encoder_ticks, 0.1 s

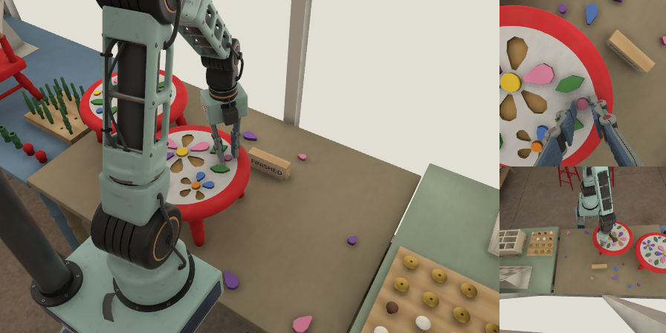R joints -9 16 6 124 -3 40 -37, 403 96 187, 0 0 -100, 81 -58 0, 25. Torso joints 323. Base. Camera -190 -356 917, 58 37 -73, 54 -84 -1
1950,2234,2122,3456,2015,2504,1622,25,323,0,0,2048

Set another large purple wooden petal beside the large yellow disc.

1953,2206,2125,3444,2021,2542,1617,25,323,0,0,2048
